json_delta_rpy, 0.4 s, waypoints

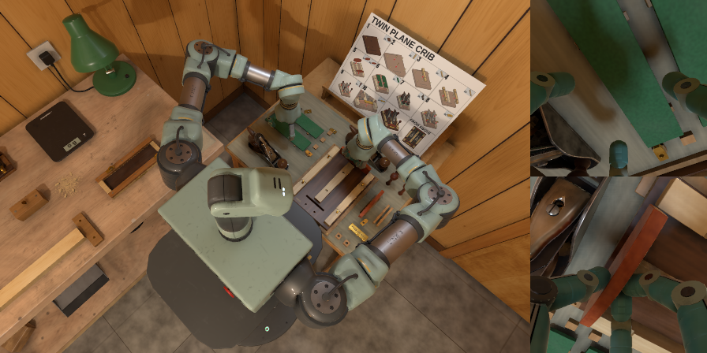R 547 -23 73, 11 3 -99, -99 0 -11, 8, tips 0 -16 146, 7 7 143, -7 7 142. L 474 247 60, 0 0 -100, 100 1 0, 80, tips 0 48 147, 42 -24 147, -41 -24 147. Base. Camera -53 -159 1153, 28 27 -92, 70 -72 0

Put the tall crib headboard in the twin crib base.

{"right": {"position": {"x": 0.1, "y": 0.0, "z": 0.4}, "rotation": {"roll": -0.3, "pitch": 0.9, "yaw": -0.1}, "grip": 0.13, "thumb": {"thumb_x": 0.0, "thumb_y": -3.1, "thumb_z": 1.1}, "index": {"index_x": 10.1, "index_y": 2.0, "index_z": 3.0}, "middle": {"middle_x": -9.2, "middle_y": 2.1, "middle_z": 4.4}}, "left": {"position": {"x": -0.4, "y": -0.4, "z": 0.8}, "rotation": {"roll": -0.1, "pitch": -0.1, "yaw": 0.7}, "thumb": {"thumb_x": 0.0, "thumb_y": -0.5, "thumb_z": 0.4}, "index": {"index_x": 0.7, "index_y": -0.2, "index_z": -0.7}, "middle": {"middle_x": -0.6, "middle_y": -0.6, "middle_z": -0.6}}, "base": {"forward": -0.2, "left": 0.1, "turn_left": 0.0}}
